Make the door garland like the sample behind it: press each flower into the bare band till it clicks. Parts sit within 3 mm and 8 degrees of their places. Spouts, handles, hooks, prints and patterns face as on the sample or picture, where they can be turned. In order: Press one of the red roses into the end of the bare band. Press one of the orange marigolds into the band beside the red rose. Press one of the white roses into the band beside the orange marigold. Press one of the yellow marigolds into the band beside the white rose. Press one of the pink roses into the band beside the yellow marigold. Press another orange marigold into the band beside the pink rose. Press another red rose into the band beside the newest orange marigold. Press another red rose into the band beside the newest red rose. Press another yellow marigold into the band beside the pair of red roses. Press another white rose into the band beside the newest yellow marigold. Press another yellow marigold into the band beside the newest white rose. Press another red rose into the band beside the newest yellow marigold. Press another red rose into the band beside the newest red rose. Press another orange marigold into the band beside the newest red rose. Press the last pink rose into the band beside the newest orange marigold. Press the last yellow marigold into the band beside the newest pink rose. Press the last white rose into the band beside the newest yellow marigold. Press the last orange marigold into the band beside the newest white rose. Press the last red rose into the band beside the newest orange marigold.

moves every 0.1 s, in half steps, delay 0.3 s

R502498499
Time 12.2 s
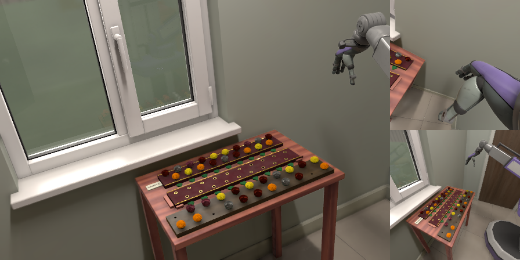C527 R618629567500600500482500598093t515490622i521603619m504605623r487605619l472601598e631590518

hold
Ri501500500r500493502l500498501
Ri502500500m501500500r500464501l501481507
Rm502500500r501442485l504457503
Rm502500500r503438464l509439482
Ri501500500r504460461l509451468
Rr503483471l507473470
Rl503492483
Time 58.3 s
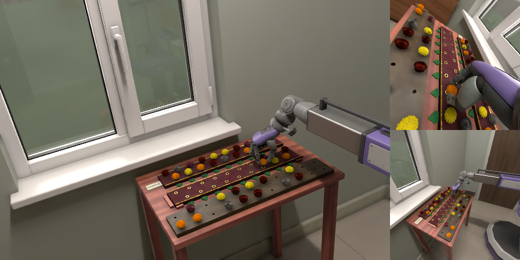C527 R539692541500600500400500510021t515528622i524563623m506564623r492528564l483531556e580642520

R501504497t501521493i498489497m500488496
R501506497r500500499
R502504499
R502504499
R502506499
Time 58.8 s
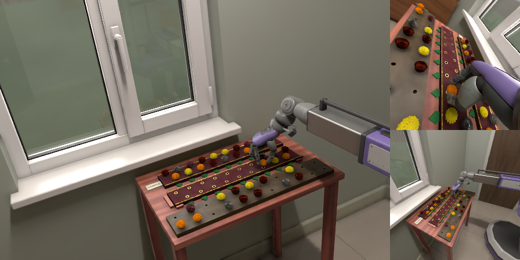C527 R539693541500600500400500510020t515528622i524563623m506564623r492529564l483531556e580643520

R502508499
R502508499
R502508499
R502510499t503524491i498488497m499487494
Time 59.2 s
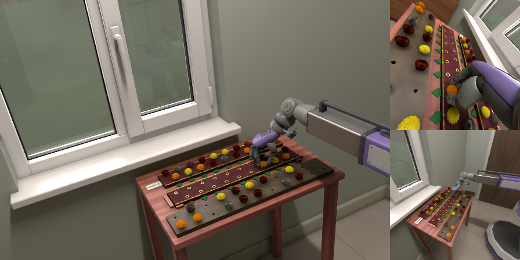C527 R539695541500600500400500510020t515528622i524562623m506564623r492529564l483531556e580645520

R504512499t503526490i498487497m499486494
R504514499t504529488i498485496m499484493
hold
R503500501t504528489
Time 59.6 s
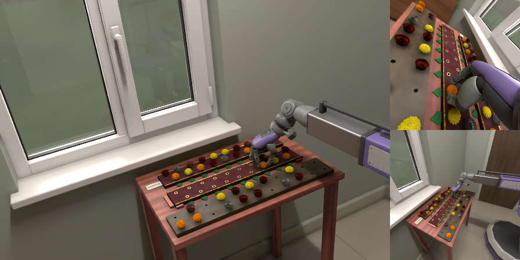C527 R539695541500600500401500510019t515529622i524562623m506564623r492529564l483531556e580646520

hold
hold
hold
hold
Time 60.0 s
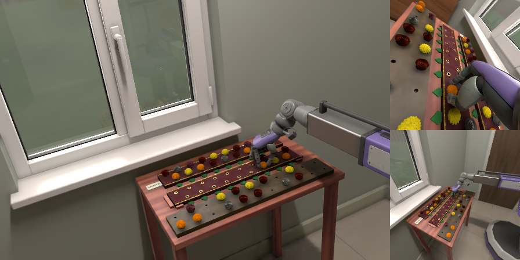C527 R539695541500600500400500510019t515529622i524562623m505564623r492529564l483531556e580645520

hold
R504498499t503523491i498489497m500487495
R504496499t501509497i499496499m500495498
Rt500499500i500501500m500500499r500500501l501500500
R502494499m500500499r499500500l501500500
R502484499t500499500m500500499r500500499l499500500
R504474499t500499500i499500500m500501500r500500499l499500500
R507468495t500498500i500502500m500502500l500500501
R515472488t500495500i500507500m500506500r500500503l501500504
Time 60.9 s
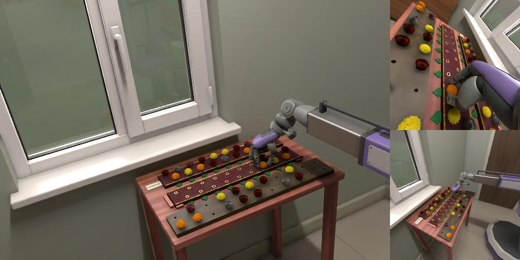C527 R539694541500600500400500510023t515526622i525564623m505566623r492529564l483531556e580644520

R529476474t500492500i500511500m501509500r500501507l500500504
R543480460t500491500i499512500m501510500r499501505l500501507
R557486446t500494500r499502509l500501509
R565494439t500498500r499502508l500501509
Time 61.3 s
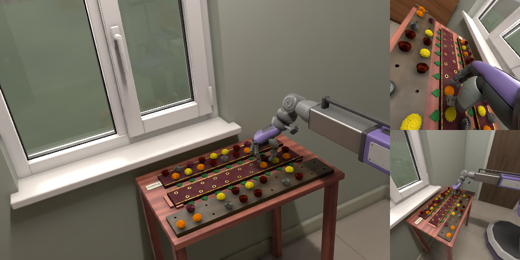C527 R542689539500600500400500510033t515522622i524570623m505571623r492529567l483531559e583640518

R568498436r500501503l500500505
R566498438499500498500r500501503l500501504
R560500445
R551502453
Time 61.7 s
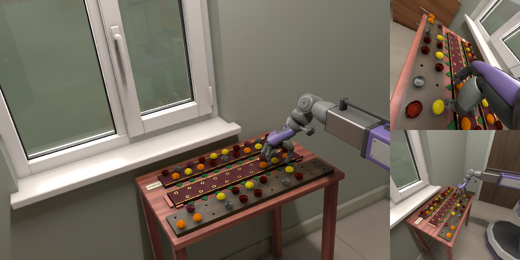C527 R554687527500600500401499510046t515517622i524578623m506578623r491531577l482532568e594639505

R537506467
R521508481l500500501
R510506492
hold
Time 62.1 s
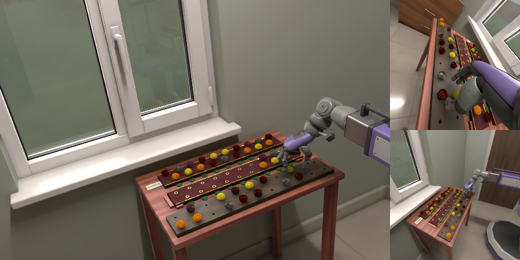C527 R565688518500600500401500510045t515517622i524578623m506578623r491532578l482532570e603640496

hold
hold
R502512499t500503500i500497500m500497500
R502524499t500507500i500493500m500493500
R504528499t500510500i500490500m500490500
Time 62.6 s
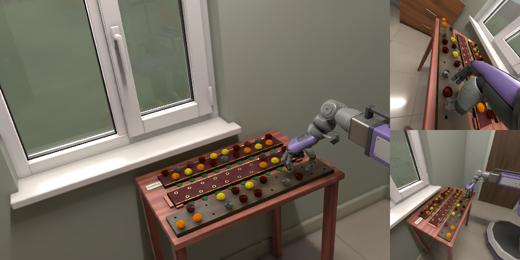C527 R566689517500600500401500510045t515517622i524578623m506578623r491532578l482532570e604640495

R502522499t500511500i500489500m500489500
R502514499t500510500i500491500m500489500
Rt500503500m500495500
Rt501502499i500498499m500499499
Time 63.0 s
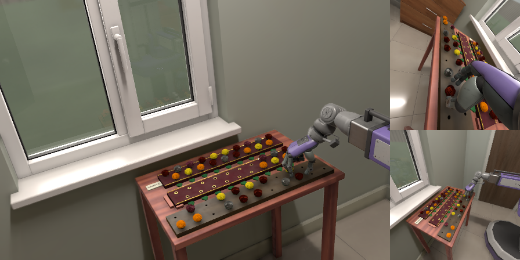C527 R566694517500600500401500510030t515525622i524570623m506570623r491532578l482532570e604645495

Rt501509497i499495499m500496498r500499497l501500498
Rt502517494i499492498m500492496r500499496l501499496
R502498499t502518494i499491498m500491497r500499496l502499496
R502488499t502518494i499489498m500490497r500499496l502499496
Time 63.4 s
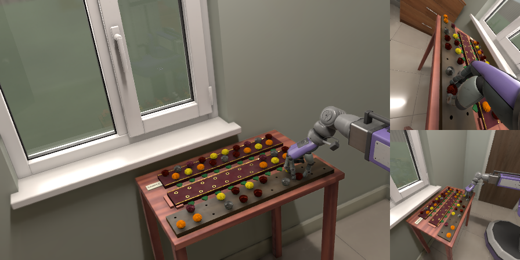C527 R566695517500600500401500510022t515528622i524565623m506566623r491531578l482532570e604645495

R502476499r500499496l502500496
R497462503r500499496l501499496
R489456511i498491498m499491496r500499496l501499496
R471462526t501513496i498494498m499494497r500499496l500499496
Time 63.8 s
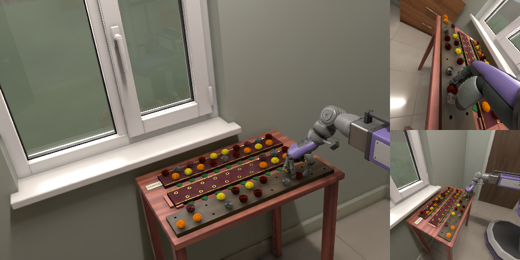C527 R566693517500600500401500510020t515529622i524564623m507565623r492530574l483531564e604643495

R455476540r500499496
R441486554m500494498r500499496
R433494560t502514496i499494499r500499496l500501498
R429498561t502515495r500500496
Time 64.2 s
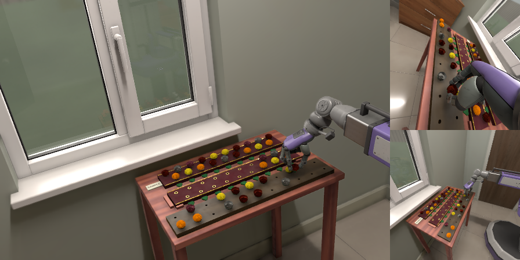C527 R560686521501600500401501510021t515528622i524564623m506564622r492529569l484530559e599638500

R430498563t502517494i499493498m500493497
R430498563t502518494i499491498m500492497r500500497
R432498562t502518494m500491497r500500497
R436502556
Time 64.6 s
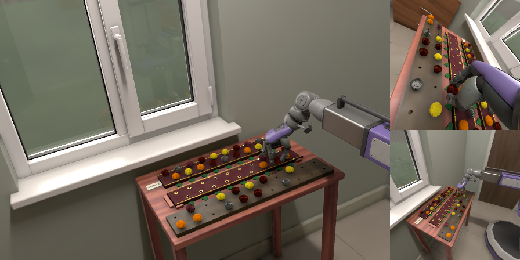C527 R546685534501600500400501510021t515529622i524564623m506565623r492528566l483531557e585637513

R445508547
R465520531
R483526517
R494524507
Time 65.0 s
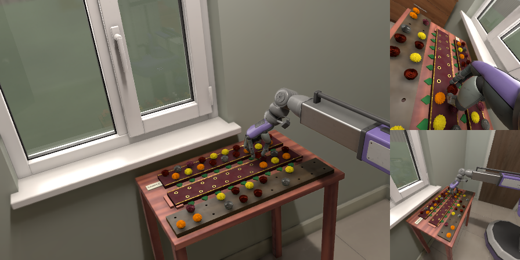C527 R532686546501600500400501510021t515529622i524564623m507565623r492528564l483531557e573637525

R498514501
R501506497
hold
Rt502512496i499493498m499493497l501500500
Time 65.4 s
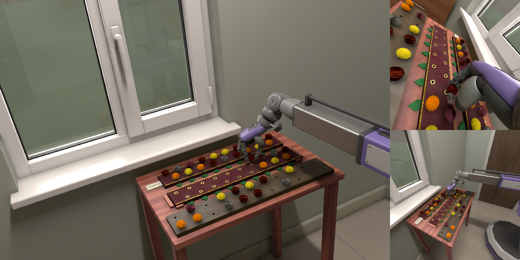C527 R529691548501600500401501510021t515529622i524564623m507565623r492528564l483531557e570642528

R502498499
hold
Rt502519494i498490498m500491497
R502500499t502520493m500491496
